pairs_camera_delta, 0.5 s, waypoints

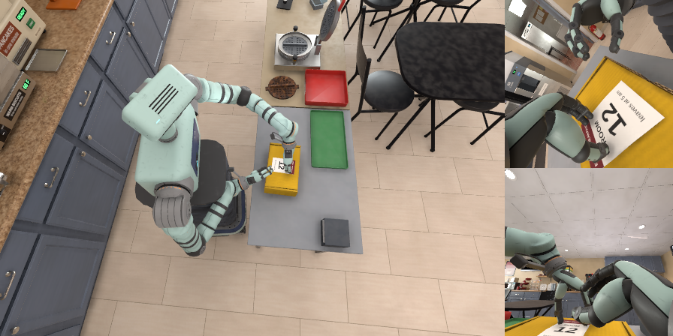R 70 1 1105, 70 -51 50, 60 3 -80, 26, tips 13 20 105, 18 58 106, 4 59 105. L 175 -13 1158, 20 39 90, 5 -92 39, 42, tips 13 -14 104, 17 -69 106, 4 -67 105. Base. Camera 1171, -3 -38 -93

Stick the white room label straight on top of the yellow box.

R: position x=-33 y=+65 z=-64 rotation rx=+0.1 ry=+0.3 rz=-0.1 thumb thumb_x=+0 thumb_y=+0 thumb_z=+0 index index_x=+0 index_y=-1 index_z=+0 middle middle_x=+0 middle_y=+0 middle_z=+0 | L: position x=-50 y=-4 z=+7 rotation rx=+0.3 ry=+0.0 rz=+0.1 grip=+1 thumb thumb_x=-1 thumb_y=+1 thumb_z=+0 index index_x=+1 index_y=+0 index_z=+0 middle middle_x=+0 middle_y=+0 middle_z=+0 | base forward=+0 left=+0 turn_left=+0.0
